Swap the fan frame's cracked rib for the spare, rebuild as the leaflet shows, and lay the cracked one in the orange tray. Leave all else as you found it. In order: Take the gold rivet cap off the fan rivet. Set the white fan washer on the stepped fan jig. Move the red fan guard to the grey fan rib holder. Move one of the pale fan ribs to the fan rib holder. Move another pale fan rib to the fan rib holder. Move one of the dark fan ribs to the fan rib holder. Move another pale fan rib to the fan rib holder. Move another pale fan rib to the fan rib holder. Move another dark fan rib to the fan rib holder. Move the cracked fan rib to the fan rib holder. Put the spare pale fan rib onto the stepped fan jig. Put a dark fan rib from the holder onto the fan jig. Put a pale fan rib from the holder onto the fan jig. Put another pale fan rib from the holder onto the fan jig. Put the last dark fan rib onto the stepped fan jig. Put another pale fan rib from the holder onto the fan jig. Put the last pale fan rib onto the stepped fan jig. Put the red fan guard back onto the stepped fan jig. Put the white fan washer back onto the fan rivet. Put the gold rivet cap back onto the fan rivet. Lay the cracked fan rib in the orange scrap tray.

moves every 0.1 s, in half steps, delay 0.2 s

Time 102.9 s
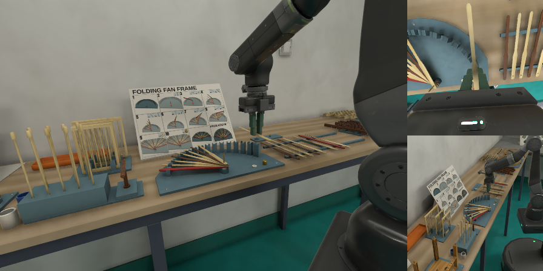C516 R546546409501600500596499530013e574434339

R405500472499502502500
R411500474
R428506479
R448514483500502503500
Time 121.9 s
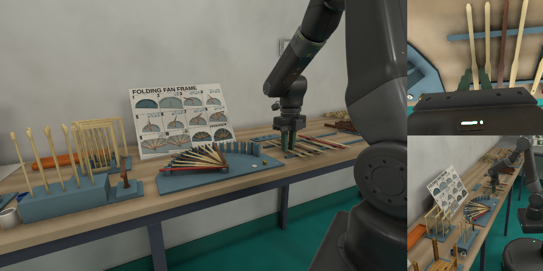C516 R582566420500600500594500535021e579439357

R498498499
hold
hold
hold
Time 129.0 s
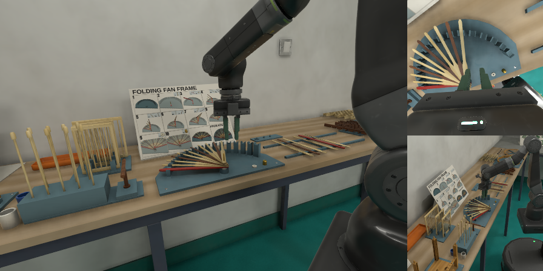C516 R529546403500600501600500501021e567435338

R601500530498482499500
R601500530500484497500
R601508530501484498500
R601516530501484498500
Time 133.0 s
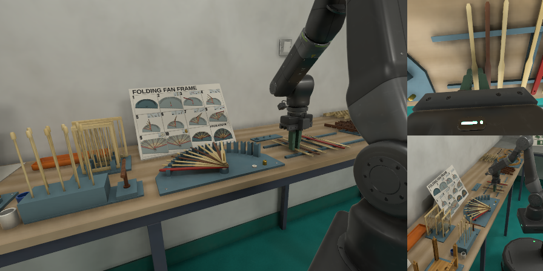C516 R589566422500600500594500534013e581439359

R500498497500500500504
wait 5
R498486499
R491470498
R470454489500506500500
R445446481500514500500
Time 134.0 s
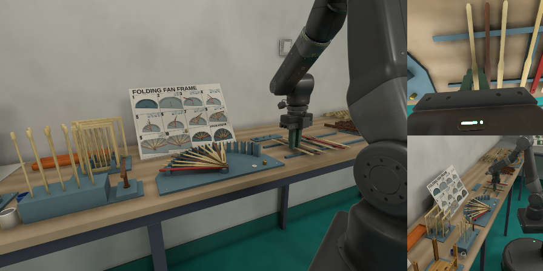C516 R589564422500600500594500534013e582439358

R425442474500518500500
R412446470500522500500
R403454468500524500500
R399464467502524501500
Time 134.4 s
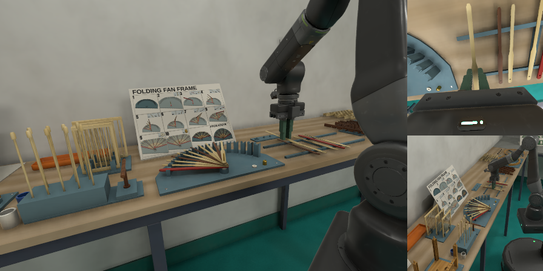C516 R576553418500600500597499524013e580436348

R396478464500524503500
R394488466499526502500
R393496467499526502500
R393500464500526503500
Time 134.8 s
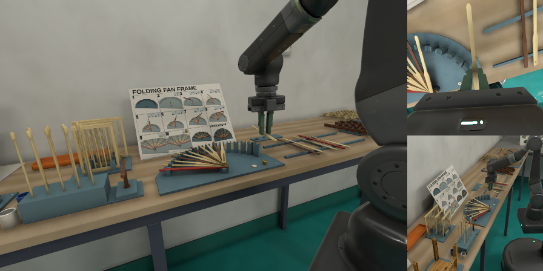C516 R554546410501600501600499506013e577434338

R397502465500524503500
R405502469500522500500
R420506475500518500500
R441510480499514502500
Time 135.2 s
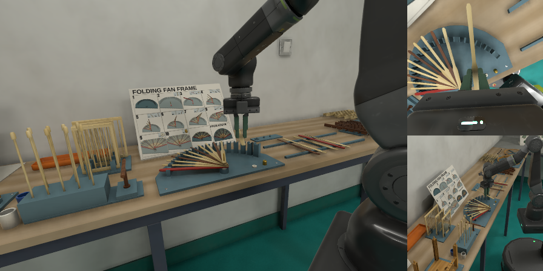C516 R532546403501600501599500488013e571434337

R468514488500508503500
R490516496
R500512500
hold
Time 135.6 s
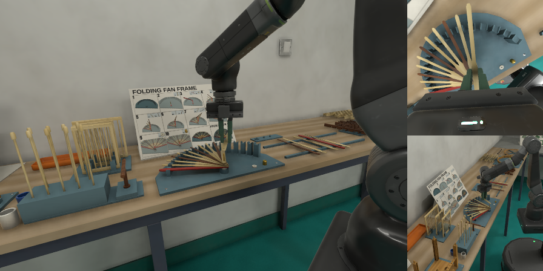C516 R521548400500600501598500479013e565435338

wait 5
R503498500
hold
hold
hold
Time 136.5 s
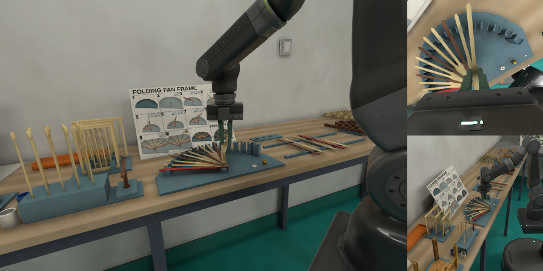C516 R522549400500600501598500479013e565436339

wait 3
R500502497500502500500
R500506497
R498508499
R500512500
R501520498
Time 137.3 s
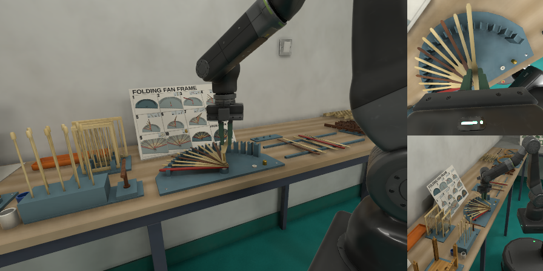C516 R522550400500600501598500478013e564436339

R501524498
R501524498
R501520498
R501510498
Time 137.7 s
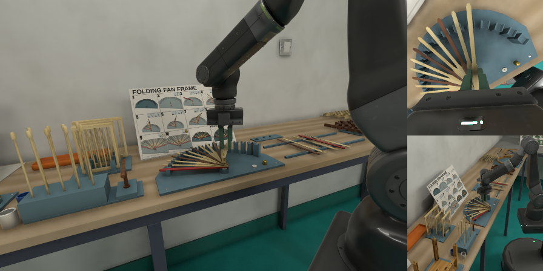C516 R521554400500600501598500478013e562436340

hold
R501500498
hold
R500500500500500500510
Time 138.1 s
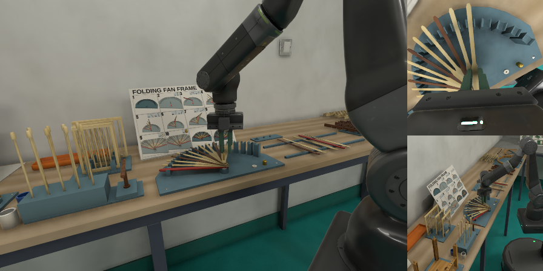C516 R521557400500600501598500478013e561437342

R500500500500500500508
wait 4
R501500498
hold
hold
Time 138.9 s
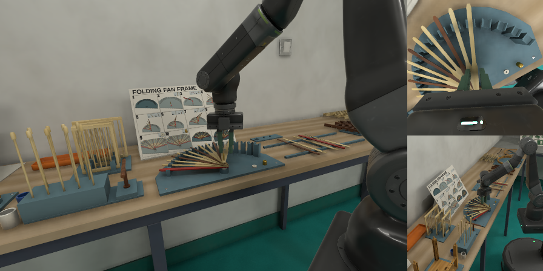C516 R521557400500600501598500478021e561437342

R501488498
R504472501
R522452506500496500500
R543444511500492500500
R571460522500484500500
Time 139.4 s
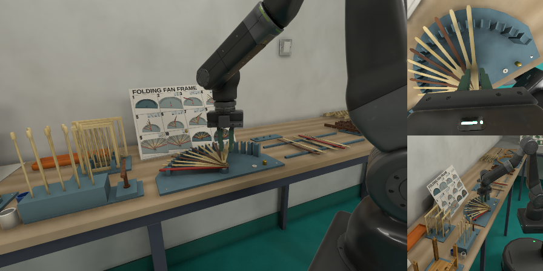C516 R522554400500600501598500478021e562436341

R593484531500480500500
R604496533498478499500
R607500533500478500500
R604502533501478498500
